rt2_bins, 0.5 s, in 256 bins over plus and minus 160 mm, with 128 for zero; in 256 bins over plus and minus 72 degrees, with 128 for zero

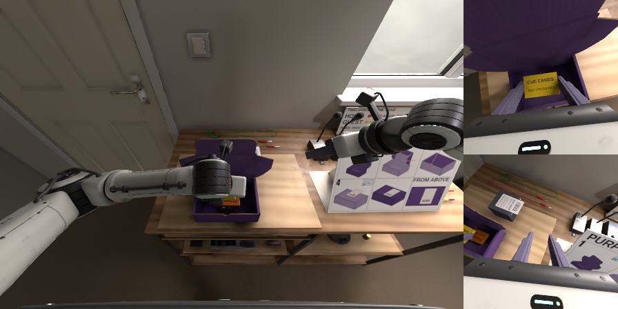R 483 -266 219, 55 15 -82, 26 -97 0, 40. L 417 30 118, 45 -2 -89, -9 -100 -3, 89. Base. Head 0 47. Camera 150 -1 571, 68 0 -73, 0 -100 0

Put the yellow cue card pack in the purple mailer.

0 128 128 128 128 128 128 175 130 120 124 126 124 135 97 128 128 128 128 128
